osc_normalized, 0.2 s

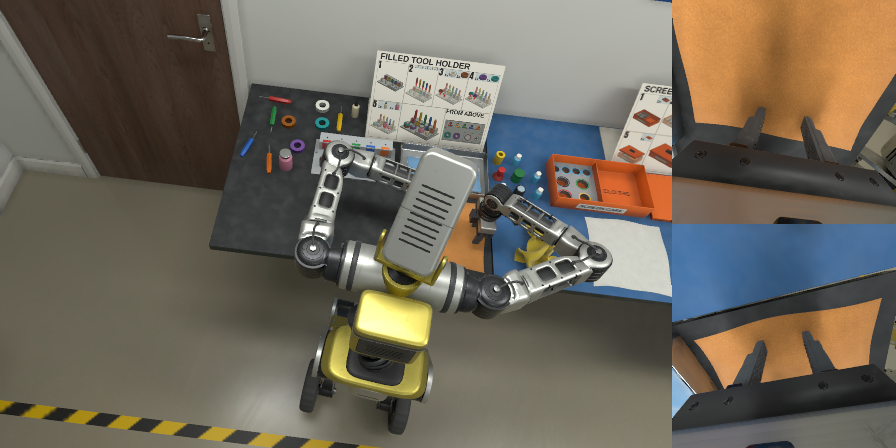R 373 -237 22, 0 0 -100, -99 -11 0, 50. L 350 -58 23, 0 0 -100, -99 -11 0, 50. Base. Camera -487 112 1387, 49 6 -87, 22 -97 6

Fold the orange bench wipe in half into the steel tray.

[0.000, -0.001, -0.024, 0.000, 0.000, 0.000, 0.09, -0.002, 0.001, -0.027, 0.000, 0.000, 0.000, 0.09, 0.000, 0.000, 0.000]
